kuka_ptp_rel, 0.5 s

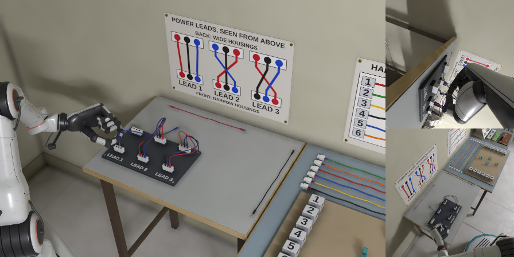R joints -59 30 111 -110 92 33, 533 259 859, 36 -88 -32, 93 38 0, 0, tips 25 54 155, 26 74 157, 9 64 89, -14 61 80, -31 59 73. Torso joints 380. Base. Camera -66 -1007 2030, 45 62 -64, 78 -62 -6

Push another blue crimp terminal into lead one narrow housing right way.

PTP_REL {A1 0.20, A2 0.97, A3 0.28, A4 -0.52, A5 0.06, A6 0.85}
